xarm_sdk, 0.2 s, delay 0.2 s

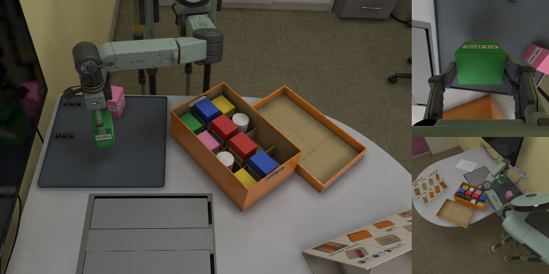R 572 -432 178, 0 0 -100, -98 19 0, 75. Base. Camera 1389 -469 1098, -55 28 -79, 37 93 6
arm.set_servo_cartesian([571.6, -431.5, 178.1, -180.0, -0.1, -100.8])
arm.set_gripper_position(529)
base.move(0.0, 0.0, 0.0)

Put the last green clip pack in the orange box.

arm.set_servo_cartesian([593.0, -387.4, 244.8, -179.2, 0.0, -98.6])
arm.set_gripper_position(503)
base.move(0.1, 0.1, 0.0)
